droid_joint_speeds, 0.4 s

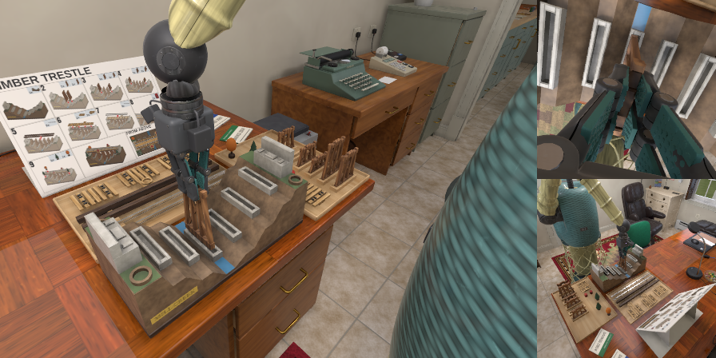R joints 146 -14 40 111 -22 -37 48, 550 167 183, 0 0 -100, 18 -98 0, 9. Torso joints 587. Base. Camera 111 330 525, 64 -50 -58, -59 -81 4

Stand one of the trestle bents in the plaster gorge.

[0.02, 0.01, -0.01, 0.03, -0.01, 0.04, 0.00, 0.94, 0.000, 0.000, 0.000, 0.000]
